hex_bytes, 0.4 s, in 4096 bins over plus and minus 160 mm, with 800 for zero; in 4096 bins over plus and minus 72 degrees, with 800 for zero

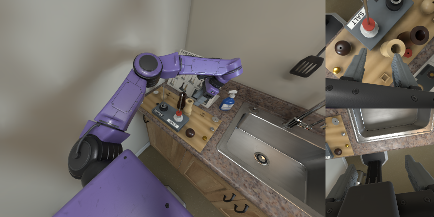R 480 117 170, 0 100 0, 76 0 -66, 94. L 187 414 430, -42 90 8, 18 0 98, 49. Base. Head 41 49. Camera 603, 0 75 66, 100 0 0

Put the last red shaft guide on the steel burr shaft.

800800800800800800000709A3E8A187E72768D7A4800800800800800
